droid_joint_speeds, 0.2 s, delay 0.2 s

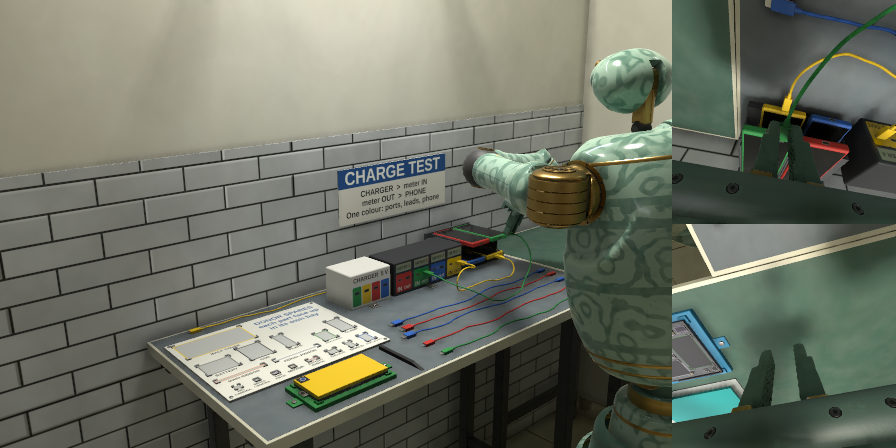R joints 126 58 -124 139 -130 106 -54, 367 -292 111, 5 -28 -96, 99 14 1, 23. L joints 103 -12 -99 67 -139 98 -120, 558 -111 110, 40 6 -91, -14 99 1, 11. Torso joints 257. Base. Camera -723 1162 604, 84 -47 -26, -49 -87 -3

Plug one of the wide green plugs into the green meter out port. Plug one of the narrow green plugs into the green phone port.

[0.00, 0.00, 0.00, 0.00, 0.00, 0.00, -0.01, 0.79, -0.02, -0.03, -0.01, -0.06, 0.00, -0.03, -0.01, 1.00, 0.000, 0.000, 0.000, 0.00]
